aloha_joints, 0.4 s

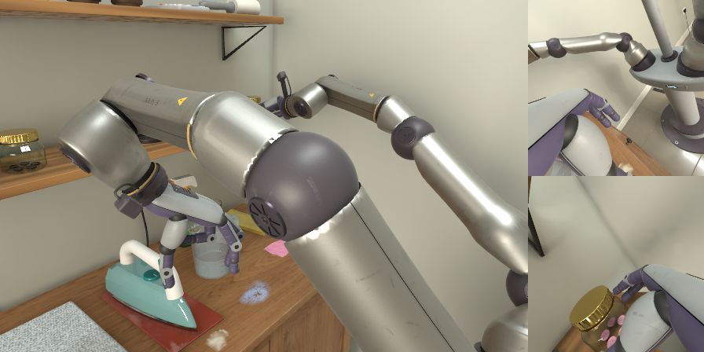R joints 5 45 31 131 -31 -74, 822 -377 391, 91 24 -35, 26 -97 0, 98, tips 17 -6 137, 28 108 138, 6 108 138, -11 29 83. L joints -8 28 64 17 101 -104, 448 215 269, 2 -1 -100, 43 90 -1, 84, tips 17 -1 137, 27 -101 138, 6 -102 138, -11 -30 88. Camera 61 556 603, 58 -74 -33, -79 -61 0
[-0.134, 0.485, 1.109, 0.289, 1.760, -1.818, 0.79, 0.017, -0.001, 0.137, 0.027, -0.101, 0.138, 0.006, -0.102, 0.138, -0.011, -0.030, 0.088, 0.083, 0.794, 0.540, 2.290, -0.539, -1.283, 0.93, 0.017, -0.006, 0.137, 0.028, 0.108, 0.138, 0.006, 0.108, 0.138, -0.011, 0.029, 0.083]

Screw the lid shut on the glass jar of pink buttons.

[-0.134, 0.485, 1.110, 0.288, 1.760, -1.818, 0.79, 0.016, -0.001, 0.137, 0.027, -0.101, 0.138, 0.005, -0.101, 0.138, -0.011, -0.030, 0.087, 0.092, 0.568, 0.908, 2.088, -0.449, -1.052, 0.92, 0.017, -0.006, 0.137, 0.028, 0.108, 0.138, 0.005, 0.108, 0.138, -0.011, 0.030, 0.088]
